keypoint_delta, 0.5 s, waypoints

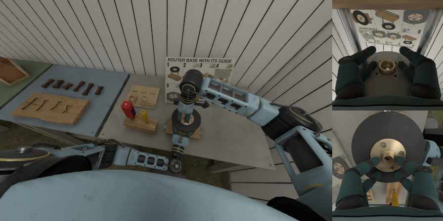R 85 483 280, 0 100 0, -19 0 -98, 30, tips 18 -23 131, 19 24 131, -19 23 131, -19 -22 131. L 102 541 273, 30 -10 95, -95 0 30, 45, tips 18 31 131, 19 -31 131, -19 -31 131, -19 31 131. Base. Head 10 57. Camera 651, 0 84 54, 100 0 0

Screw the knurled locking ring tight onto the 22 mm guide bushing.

R509500481450500473547500525t500500500i500500499m500501500r500500500 L491500503516501500521501486t500501500i500499500m500500500r500500500 B500500500 E499500
